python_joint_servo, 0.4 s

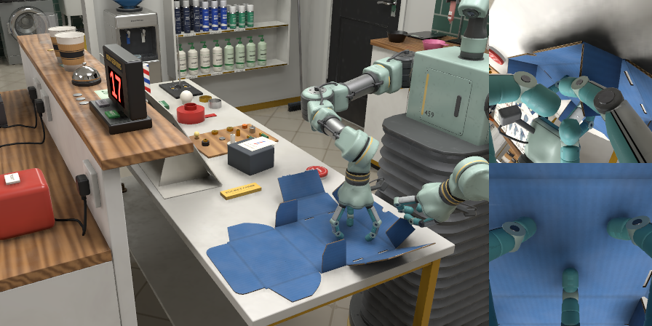R joints 82 0 -93 83 -130 104 172, 465 83 796, -1 0 -100, 52 85 0, 67, tips 0 -43 146, 38 24 145, -31 18 145. L joints 45 66 -49 127 -103 76 116, 369 179 861, 4 -66 -75, 7 75 -66, 12, tips 0 -4 144, 16 -9 108, -16 -10 108. Torso joints 285. Base. Camera 1260 970 1531, -43 -80 -42, -88 47 0
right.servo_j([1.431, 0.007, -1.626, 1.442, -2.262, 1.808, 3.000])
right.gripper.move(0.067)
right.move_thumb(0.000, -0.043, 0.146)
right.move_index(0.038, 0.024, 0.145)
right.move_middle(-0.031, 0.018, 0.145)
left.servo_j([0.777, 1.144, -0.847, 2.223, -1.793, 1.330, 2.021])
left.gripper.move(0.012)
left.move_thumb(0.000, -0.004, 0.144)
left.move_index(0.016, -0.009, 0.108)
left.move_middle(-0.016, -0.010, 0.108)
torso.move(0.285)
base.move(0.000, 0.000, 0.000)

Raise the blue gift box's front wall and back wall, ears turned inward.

right.servo_j([1.413, 0.007, -1.636, 1.442, -2.279, 1.790, 3.011])
right.gripper.move(0.069)
right.move_thumb(0.000, -0.042, 0.146)
right.move_index(0.038, 0.021, 0.146)
right.move_middle(-0.036, 0.021, 0.146)
left.servo_j([0.813, 1.083, -0.849, 2.124, -1.835, 1.307, 1.940])
left.move_thumb(0.000, 0.004, 0.149)
